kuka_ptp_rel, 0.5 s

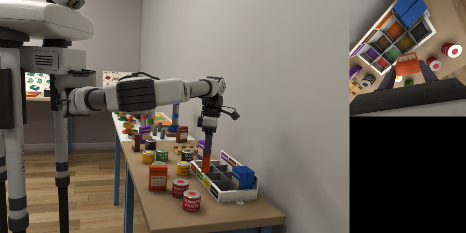R joints 50 101 -86 109 -78 91 -113, 704 44 144, -1 0 -100, -13 -99 0, 59. Torso joints 608. Base. Camera 621 -958 452, -4 98 -20, 100 6 6

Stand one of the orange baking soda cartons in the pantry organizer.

PTP_REL {A1 -4.60, A2 -1.05, A3 0.29, A4 -9.30, A5 -1.39, A6 2.09, A7 -24.52}
GRIP(58.0)
